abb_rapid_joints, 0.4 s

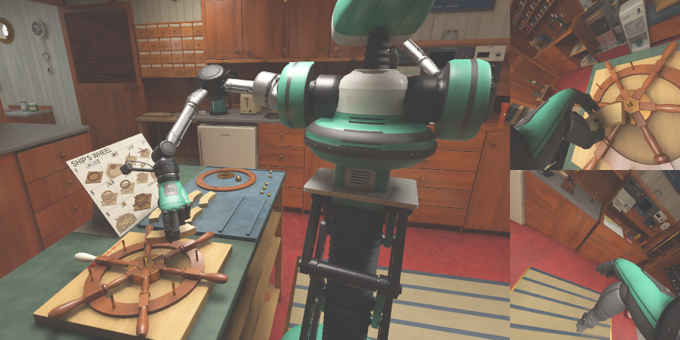R joints 91 0 -47 61 36 -101 41, 596 14 471, 0 0 -100, 100 0 0, 96, tips 15 -12 123, 21 106 124, 4 106 125, -13 107 122, -28 104 102. L joints 141 78 71 107 48 37 -110, -332 444 127, 0 1 -100, 67 75 1, 29, tips 15 -25 124, 24 -69 125, 6 -69 125, -10 -42 56, -22 -42 51. Torso joints 375. Base. Camera -876 -70 558, 85 40 -34, 42 -91 -2
T_ROB_R: MoveAbsJ [91.1,0.1,-46.6,61.4,36.4,-101.2,40.6], vmax, fine, tool0;
T_ROB_R: g_MoveTo 96.0;
T_ROB_R: Set_thumb [14.9,-12.0,123.1];
T_ROB_R: Set_index [21.1,105.6,124.2];
T_ROB_R: Set_middle [3.9,106.3,125.3];
T_ROB_R: Set_ring [-12.6,106.7,121.6];
T_ROB_R: Set_little [-28.2,104.4,102.2];
T_ROB_L: MoveAbsJ [141.0,77.7,70.8,107.2,48.3,37.0,-109.6], vmax, fine, tool0;
T_ROB_L: g_MoveTo 29.5;
T_ROB_L: Set_thumb [15.1,-24.7,124.0];
T_ROB_L: Set_index [23.8,-69.1,124.9];
T_ROB_L: Set_middle [5.8,-69.2,124.8];
T_ROB_L: Set_ring [-10.3,-42.0,56.3];
T_ROB_L: Set_little [-22.0,-41.9,51.0];
Set_torso [374.6];
Set_base [0.0,0.0,0.0];

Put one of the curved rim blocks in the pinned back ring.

T_ROB_R: MoveAbsJ [91.1,0.1,-46.6,61.5,36.3,-101.2,40.6], vmax, fine, tool0;
T_ROB_L: MoveAbsJ [135.6,99.3,62.1,93.1,61.1,57.5,-108.0], vmax, fine, tool0;
T_ROB_L: g_MoveTo 14.5;
T_ROB_L: Set_thumb [16.2,-41.8,119.8];
T_ROB_L: Set_index [23.0,-61.2,123.1];
T_ROB_L: Set_middle [5.5,-60.5,121.8];
T_ROB_L: Set_ring [-10.5,-42.3,56.2];
T_ROB_L: Set_little [-21.6,-41.9,50.8];
